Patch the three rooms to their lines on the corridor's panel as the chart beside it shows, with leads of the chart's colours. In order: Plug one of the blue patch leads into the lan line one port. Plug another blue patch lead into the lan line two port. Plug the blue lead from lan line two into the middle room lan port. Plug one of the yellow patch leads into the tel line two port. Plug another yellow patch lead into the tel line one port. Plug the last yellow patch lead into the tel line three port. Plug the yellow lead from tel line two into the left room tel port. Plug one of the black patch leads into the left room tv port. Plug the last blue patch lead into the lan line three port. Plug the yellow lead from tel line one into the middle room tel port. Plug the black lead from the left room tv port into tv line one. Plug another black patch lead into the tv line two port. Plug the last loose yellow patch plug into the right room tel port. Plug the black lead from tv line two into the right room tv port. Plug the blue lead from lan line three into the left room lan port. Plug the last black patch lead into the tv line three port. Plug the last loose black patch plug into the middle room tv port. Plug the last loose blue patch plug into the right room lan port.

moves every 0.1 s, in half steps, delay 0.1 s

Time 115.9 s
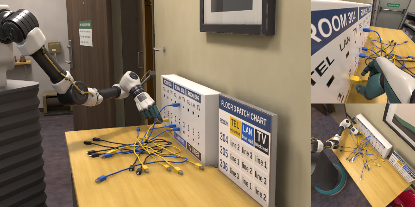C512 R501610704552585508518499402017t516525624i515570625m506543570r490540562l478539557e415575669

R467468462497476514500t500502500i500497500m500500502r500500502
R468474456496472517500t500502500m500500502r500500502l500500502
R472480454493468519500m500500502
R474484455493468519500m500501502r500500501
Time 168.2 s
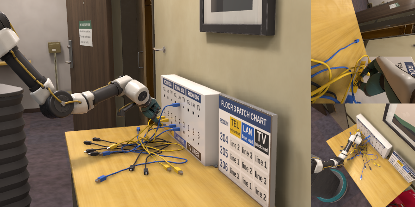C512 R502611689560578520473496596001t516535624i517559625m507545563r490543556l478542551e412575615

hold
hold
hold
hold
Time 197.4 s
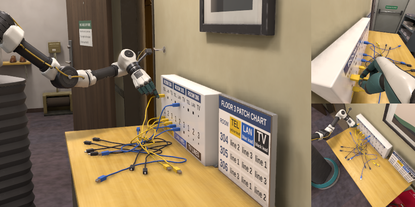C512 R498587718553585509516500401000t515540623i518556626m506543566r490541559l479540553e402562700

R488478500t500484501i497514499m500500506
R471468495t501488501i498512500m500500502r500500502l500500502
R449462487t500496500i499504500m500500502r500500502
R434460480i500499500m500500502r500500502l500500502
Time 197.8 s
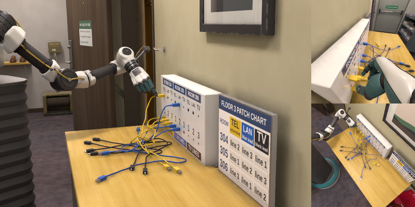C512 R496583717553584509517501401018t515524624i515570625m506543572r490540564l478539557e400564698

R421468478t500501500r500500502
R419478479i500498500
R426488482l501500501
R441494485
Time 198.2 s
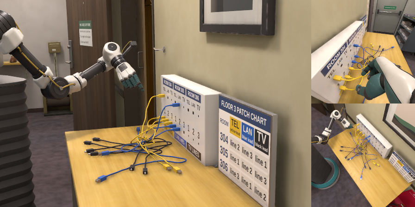C512 R480578713553584510517501401016t515525624i515569625m507543574r490540566l478539559e392572694

R464498492
hold
hold
hold
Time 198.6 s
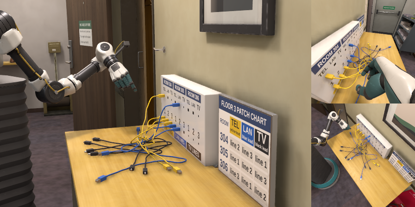C512 R474578711553584510517501401016t515525624i515569625m507543574r490540566l479539559e387576693

B499500497
B497501487
B495502472
B492503458
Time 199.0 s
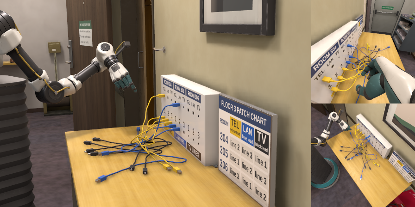C512 R475578707553584508514501401016t515525624i515569625m507543574r490540566l479539559e386576691

B489503446
B487504437
B486504432
B485505428
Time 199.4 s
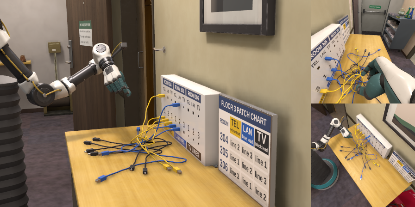C512 R469578677554584499497501400016t515525624i515569625m507543574r490540566l479539559e381576678

B486505428
B487504432
B488504439
B489504447
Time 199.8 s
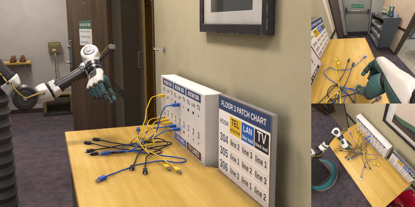C512 R456578642553584487476501403016t515525624i515569625m507543574r490540566l479539559e370576662

B491503459
B494501472
B498500487
hold
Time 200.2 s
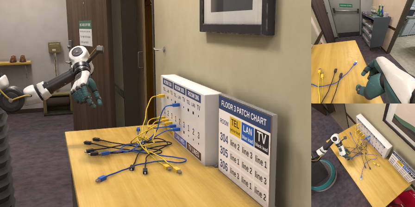C512 R446577625551584482465501406016t515525624i515569625m507543574r490540566l479539559e361576653

hold
hold
hold
hold
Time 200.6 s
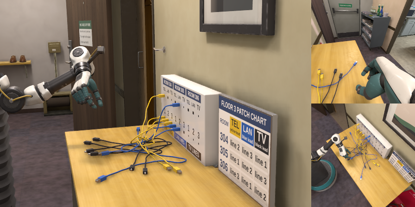C512 R447578625551584481465501406016t515525624i515569625m507543574r490540566l479539559e361576653

hold
hold
hold
R511490491
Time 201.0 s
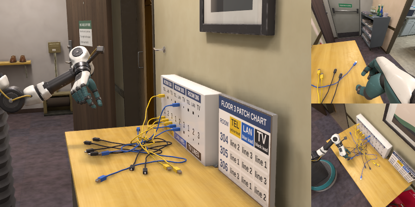C512 R446578625551584481465501406016t515525624i515569625m507543574r490540566l479539559e361576653

R522484479501498502500
R529486475503494508500
R529492478506488517500
R524498483508482524500
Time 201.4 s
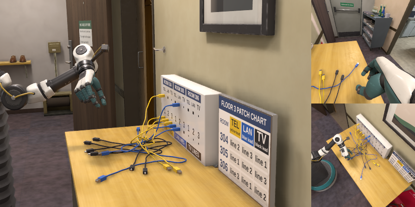C512 R451577621548586484467500405016t515525624i515569625m507543574r490540566l479539559e365573650

R520502490508478528500
R513510499507476531500
R508512502506478532500
R504516507505478530500
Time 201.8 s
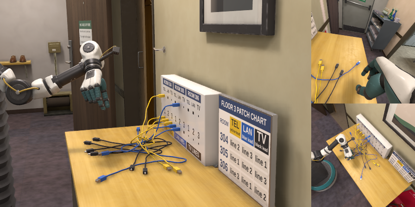C512 R455579619528596496484500401016t515525624i515569625m507543574r490540566l479539559e373567646

R503518508503478531500
R500522512503476531500
R500522514500478531500
R496526517500478531500
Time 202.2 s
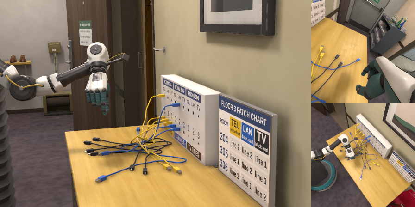C512 R455584621509600500498501400016t515525624i515569625m507543574r490540566l479539559e375564647

R495526519498478532500
R492528521498476532500
R490528522496476531500
R489530523493478530500
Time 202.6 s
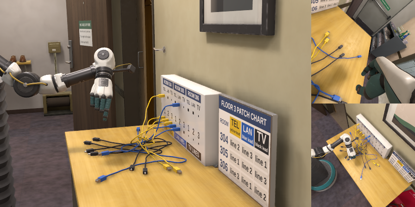C512 R453590625487599499514501401016t515525624i515569625m507543574r490540566l479539559e378562650

R486532527493478530500
R486534530492478529500
R482538532492478529500
R477540535490478530500
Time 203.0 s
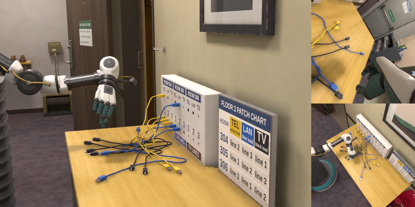C512 R450597630466594490530500404016t515525624i515569625m507543574r490540566l479539559e379560655

R475542539489478528500
R468546543486478527500
R465548545487478525500
R461546548491484520500
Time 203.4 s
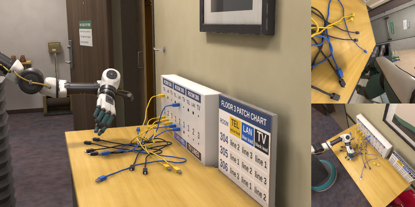C512 R444607637451584476544500410016t515525624i515569625m507543574r490540566l479539559e378560662

R459542544496490512500
R462532538498496504500
R468522529
R482508516
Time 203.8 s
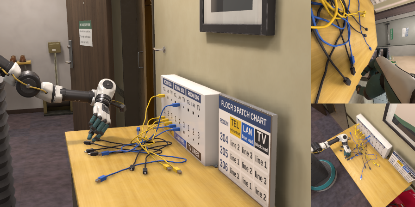C512 R437615645447579469550500413016t515525624i515569625m507543574r490540566l479539559e373564668

hold
hold
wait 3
R497496499
hold
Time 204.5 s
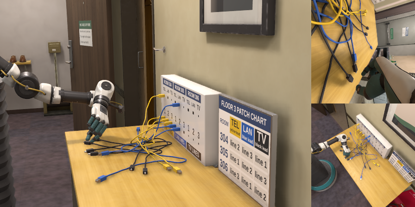C512 R436616646447579469550500413016t515525624i515569625m507543574r490540566l479539559e371565668

hold
hold
R497508502500498500500
R497520502
R497528502498496501500
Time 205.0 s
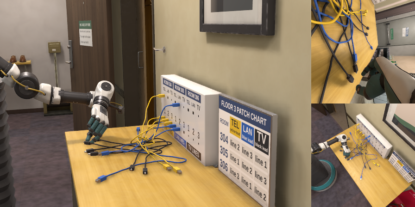C512 R436617646447579469550500414016t515525624i515569625m507543574r490540566l479539559e371565668

R498528501
R497526502500498500500
R498524501
R498518501
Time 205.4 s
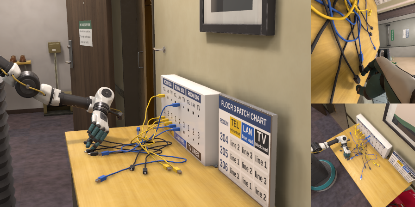C512 R436623646447578468552500414016t515525624i515569625m507543574r490540566l479539559e372564669

R498510501
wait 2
Rt501501500i500499500
Rt501507499i501494499m500500498r500501498l500500499
Rt501508499i501492499m500500497r500500497l500500497
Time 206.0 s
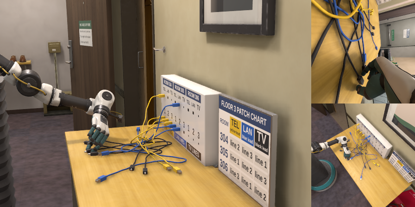C512 R436626646447579468552500415016t514525624i515569625m507543574r490540566l479539559e373563669

Rt501511498i501490498m500500497r500500497
Rt501510498i501491498m500500497r500500497l501500497
R497490502500498500500t501508498i501492498m500500497r500500497
R499472503t501507498i501492498m500500497r500500497l501501498
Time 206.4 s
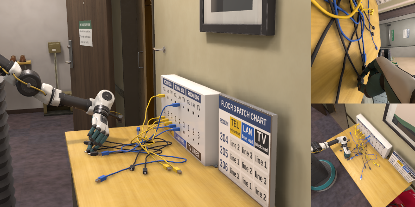C512 R436626646447579468552500415003t515534623i516561624m507543571r490540563l479539556e373563669

R503458505500492500500t501508498i501492498m500500497r500500497l500500498
R510452508500482500500i501492498m500500497l500500498
R514452510500474500500t501509498i501491498m500500497r500501497l500500498
R517452513500468500500m500500497l500501498
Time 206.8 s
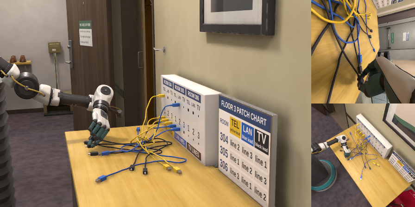C512 R437620647449579465557500418002t515534623i516560624m507543567r490540559l479540554e370566669

R517458513500466500500t501510497i502490497m500501498
R517464513499464498500t501511497i502489496m500501498r499501499l500501499
R519470512499464498500
R519474512500466500500
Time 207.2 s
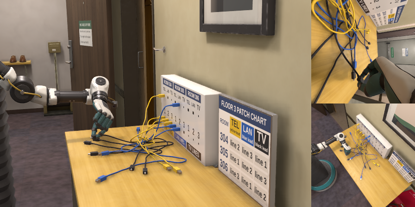C512 R441611649459579454575500434002t515534623i516560625m507544564r490541557l479541552e365570670

R516476511500468500500m500501499r500501499l500501499
R514482510500468500500
R508486509500472500500
R504490507500478500500
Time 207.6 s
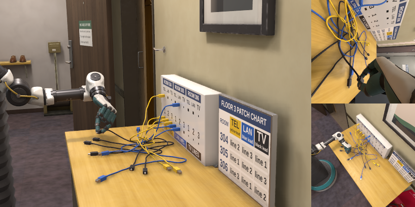C512 R446607650471579446588500453003t515534624i516559625m507545562r490542556l478542551e361573670

R502492503499486498500
hold
hold
hold
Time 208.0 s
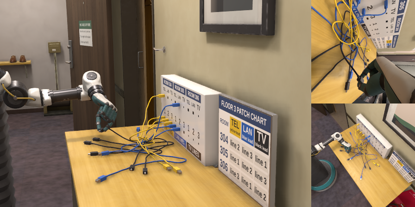C512 R447606651477579443593500463003t515534624i516559625m507545562r490542556l478542551e358574670

R497496502500500500500 B502497505
B506487518
R500498500 B512473535
B517462550
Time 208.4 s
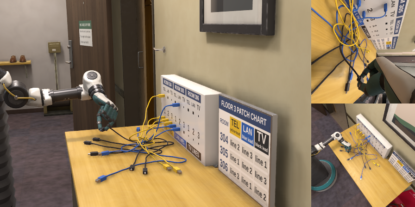C512 R449606653479579442594500465003t515534624i516559625m507545562r490542556l478542551e360575670

B521456558
B521456558
B519461553
B514472540
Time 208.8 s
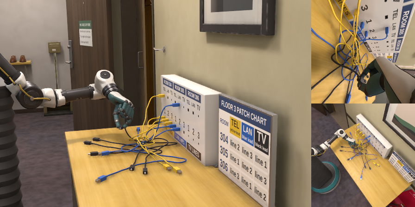C512 R467606662488579440598500481003t515534624i516559625m507545562r490542556l478542551e376574665

B507485522
hold
hold
hold
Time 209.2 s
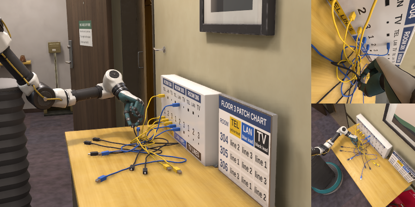C512 R475606669493579439599500489003t515534624i516559625m507545562r490542556l478542551e383575665

hold
hold
hold
hold
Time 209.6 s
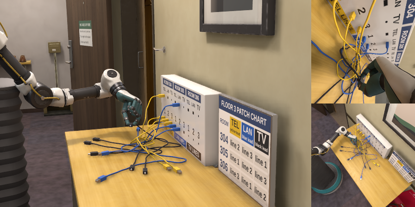C512 R474606669493579439599500489003t515534624i516559625m507545562r490542556l478542551e383574664

hold
hold
hold
hold
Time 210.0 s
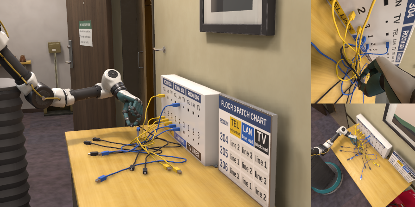C512 R474606669493579439599500489003t515534624i516559625m507545562r490542556l478542551e383574664

hold
R498486501499496503500
R499474503501492506500t503512497i501490497r500501500
R500464507500486512500
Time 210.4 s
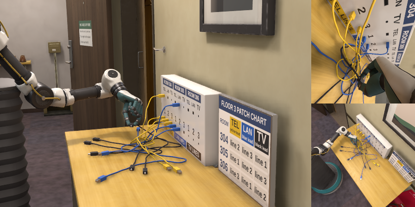C512 R474606669493578438599501490003t515534624i516559625m507545562r490542556l478542551e383574664

R503462508501480516500
R504464510498476520500
R505462511497472521500
R507462515495468519500t501510496
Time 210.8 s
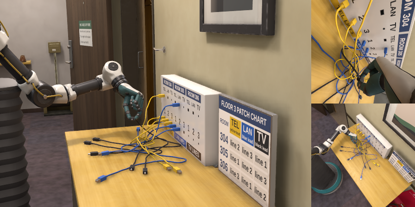C512 R475599670493578438599511503002t516535624i516560625m507545562r490543556l478542551e385573665

R507466515496468517500
R507468515495466515500
R508468516494464513500
R508472516495464510500
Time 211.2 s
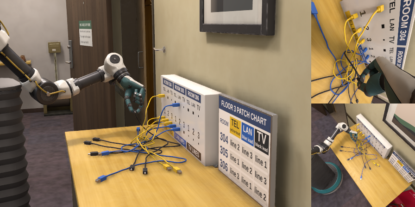C512 R477592673498575434594524525002t516535623i516560625m507545562r490543556l478542551e388571667

R507474515496464505500
R506476513498462504500
R506478513498462501500t500510497i502488496
R507478512500462500500
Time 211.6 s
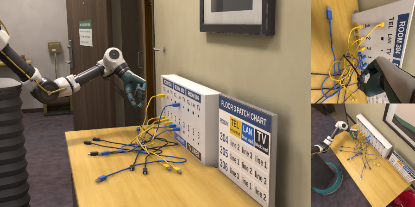C512 R480587676514573433581530550002t516535623i516560625m507545562r490543556l478542551e388570667

R507480512502462499500
R507482512503464498500
R507484512503464498500
R506484510505464497500
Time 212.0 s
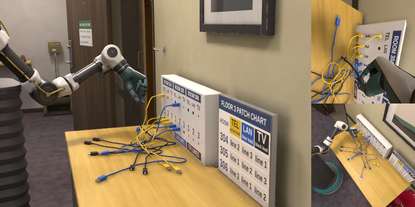C512 R483584678529573439568529568003t516535624i516560625m507545562r490543556l478542551e387572665

R508484509508462497500
R510488508508462497500
R510488508508464497500t499511496i502487495
R510490508511464498500t499510497i502488496
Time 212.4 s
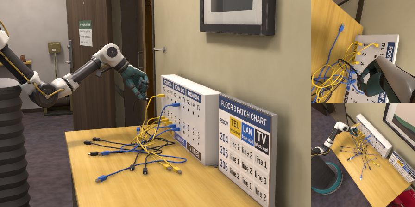C512 R485582681546575452548525584003t516535624i516560625m507545562r490543556l478542551e389573661

R510490508512464497500t500511496i502487495
R511490507512464497500t502515495i503485494
R514492508512464500500t502517494i503482493
R517494508512464500500t502515495i503485494
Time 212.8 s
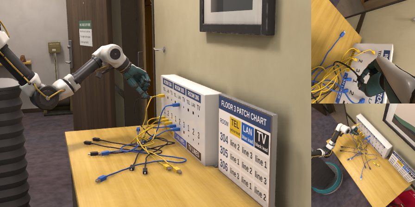C512 R489581683557577471525518595002t514535623i516559625m507545562r490543556l478542551e392574653

R517496508513464502500t502517494i503483493
R517496508513464502500t502520493i503480492
R520498509514464500500t503523491i503478490
R524502509513464502500t503521492i504480491
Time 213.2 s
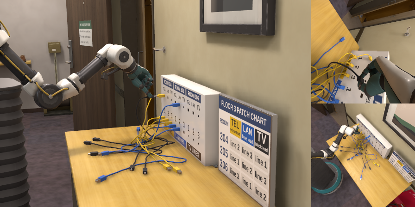C512 R493581685561579492500510600002t514535624i516559624m507545562r490543556l478542551e398572643

R528504511513466502500t503522491i503478490
R533508512510476501500t505524490i499475488
R536516513508484502500t507520492i499478490
R533518515t508517494i497481492r500500499
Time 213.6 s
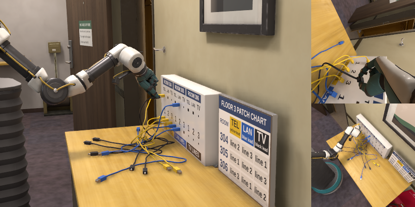C512 R499582688560579512478502598000t511537623i522558625m507545562r490543556l478542551e406566638

R526518512t509515495i501484494
R514510508t506510497i502490497
Rt503510497
Rt500510497
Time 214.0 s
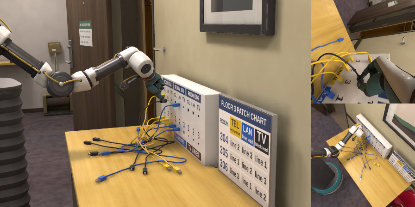C512 R505587691559579516475499597002t517535624i516559625m507545562r490543556l478542551e410561640

hold
hold
hold
R503494505498490501500
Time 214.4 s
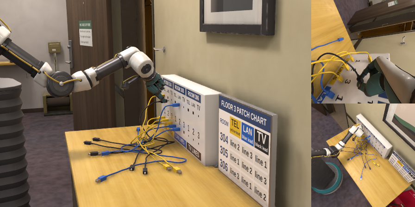C512 R505586690559579516475499597003t517534624i516560625m507545562r490543555l478542551e410561640

R509492506498482504500
R510490505498486504500
R507494503
R504496502
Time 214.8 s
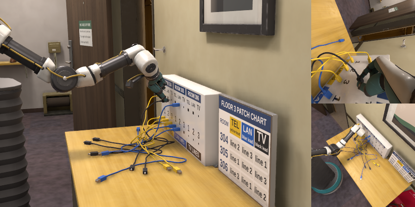C512 R507586691556581520467500594003t517534624i516560625m507545562r490543555l478542551e414556642

R504496502
R504494502
R506496501500498500500
R507496500500496500500t500513496i502486495
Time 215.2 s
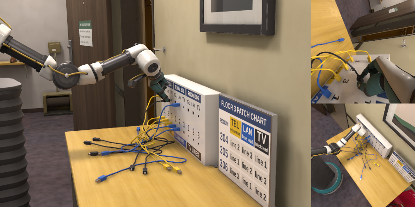C512 R508586692556581520467500594003t517534624i516560625m507545562r490543555l478542551e416554643

R508496502499496498500t499516494i502484493
R508496502t499519493i503481492
R506496501500498500500t500521492i504479491
Rt500523490i505476489
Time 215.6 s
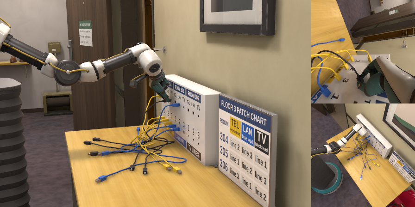C512 R509586692555581521464501593002t517535624i516559624m507545562r490543555l478542551e417551644

Rt500525489i502475488
hold
R502494503501500497500t501524490
hold
